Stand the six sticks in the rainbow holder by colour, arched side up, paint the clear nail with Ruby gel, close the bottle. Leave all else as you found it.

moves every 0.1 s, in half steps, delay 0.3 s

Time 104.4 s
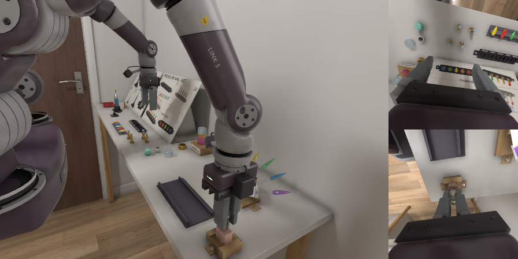C519 R518576335500600500589500545017e477464327 L452554475499600499450500587094e410462431

R498502499500608500500
R498502499500606500500
R498502499500606500500
R498502499500600500510
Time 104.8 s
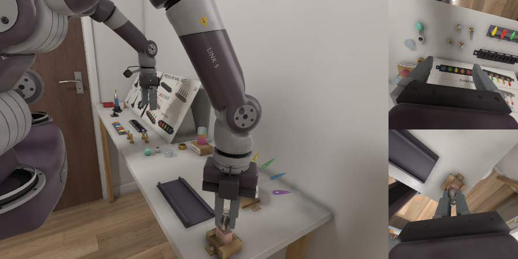C519 R517577335500600500598500479017e477464327 L452554475499600499450500587094e410462432

R498502499500564500509
R498500499500516500500
R498498499500458500500
R498498499501414498500
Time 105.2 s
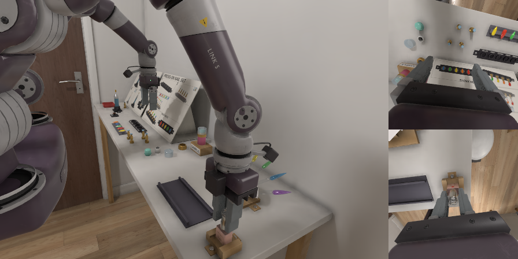C519 R518577335500600500550500414027e477464327 L452554475499600499450500587094e410462432

R497498500501394498500
R497498500500392500500
R498498499500392500500
R498498499500392500500
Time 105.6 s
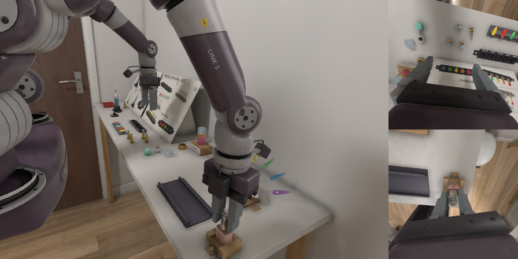C519 R518577335500600501579500438026e477464327 L452554475499600499450500587094e410462431

R498498499500392500500
R500498500500390500500
R500498500500390500500
R498498499502392501500
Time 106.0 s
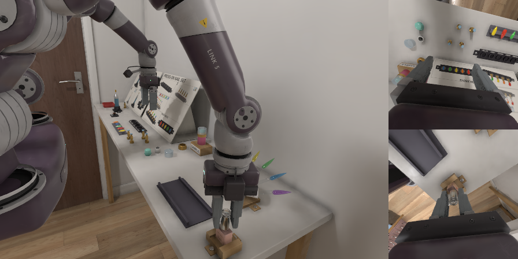C519 R517577335500600500600500504026e477464327 L452554475499600499450500587094e410462431

R498498499502392501500
R498500499500392500500
R498500499500392500500
R498498499500392500500
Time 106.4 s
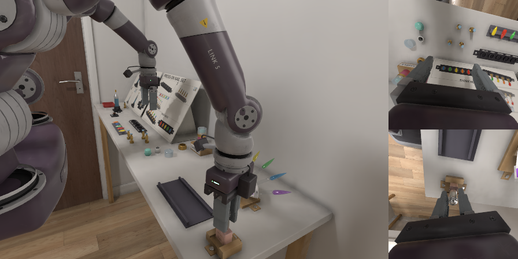C519 R518577335499600500558500581026e477464327 L452554475499600499450500587094e410462431

R498498499500390500500
R497498500500390500500
R497498500500392500500
R498498499500392500500
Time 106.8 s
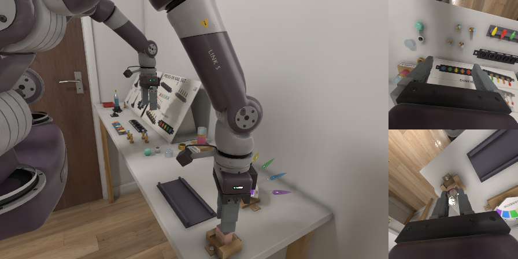C519 R518577335500600500481500598026e477464327 L452554475499600499450500587094e410462431

R498498499500392500500
R498500499500392500500
R498500499500390500500
R498498499500390500500
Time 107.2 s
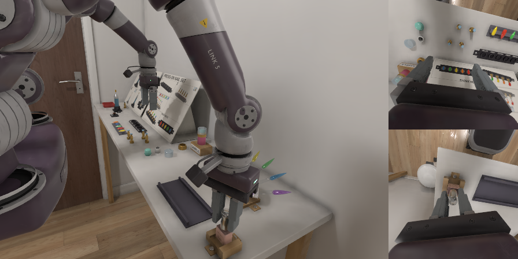C519 R518577335500600500416500554026e477464327 L452554475499600499450500587094e410462431

R498498499500392500500
R498498499500400500500
R498498499500436500500
hold
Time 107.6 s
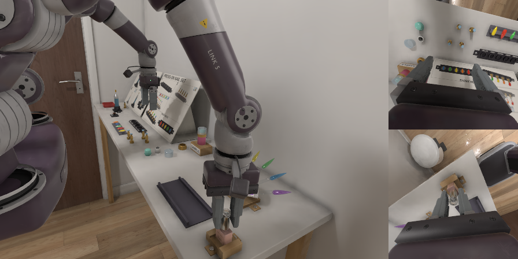C519 R518577335500600499403500476026e477465327 L452554475499600499450500587094e410462431

hold
hold
R498498499501500498486
hold
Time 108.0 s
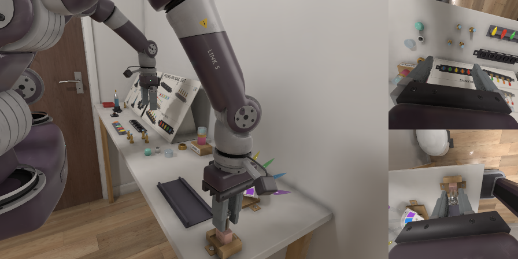C519 R518577335500600499419500441026e477465327 L452554475499600499450500587094e410462431

hold
hold
R498498499500524500500
R498498499500568500500
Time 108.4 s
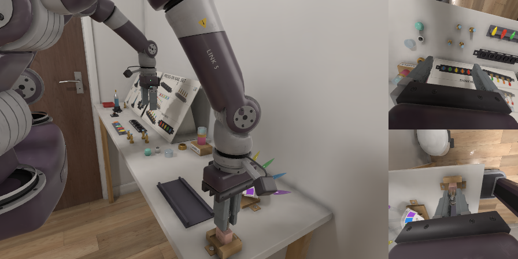C519 R518577335501600500419500441017e477464327 L452554475499600499450500587094e410462431

R497500500500598500500
R497500500500606500500
R498500499502608501500
R498500499502610501500
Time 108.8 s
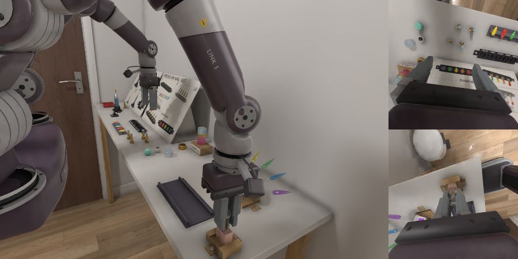C519 R518577335501600500408501461017e476464327 L452554475499600499450500587094e410462431

R497500500500610500500
R497500500500608500500
R498500499502608501500
R498500499502608501500
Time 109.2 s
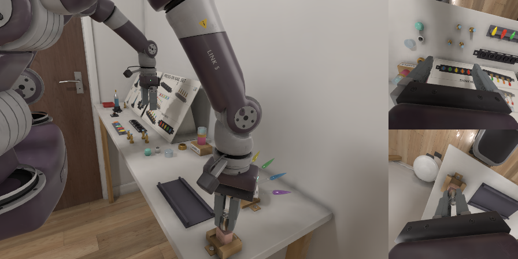C519 R518577335500600500413500549017e477465327 L452554475499600499450500587094e410462431

R497500500500608500500
R497500500500608500500
R498500499500610500500
R498500499502610501500
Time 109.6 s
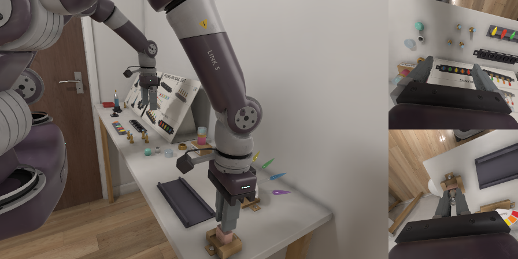C519 R518577335500600500474500597017e477465327 L452554475499600499450500587094e410462431

R497500500500608500500
R497500500500608500500
R498500499500608500500
R498500499500610500500
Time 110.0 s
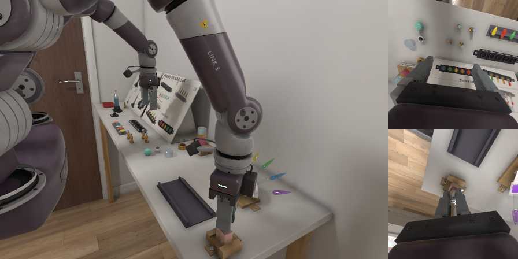C519 R518577335500600500553500585017e477465327 L452554475499600499450500587094e410462431

R498500499500610500500
R498500499500608500500
R498500499500608500500
R497500500500608500500
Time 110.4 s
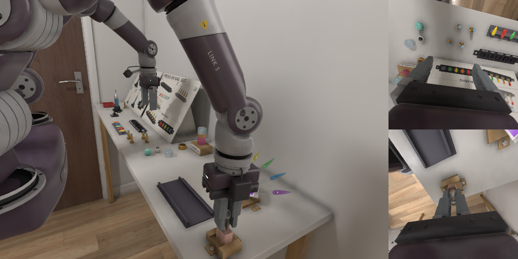C519 R518577335500600500598500521017e477465327 L452554475499600499450500587094e410462431

R497500500500608500500
R497500500500610500500
R498500499500588500500
R498500499500544500500
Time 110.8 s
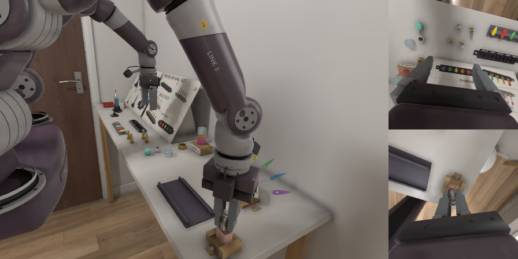C519 R518577335500600500583500444017e477465327 L452554475499600499450500587094e410462431

R496500499500514500500
hold
hold
R498500499499504502511
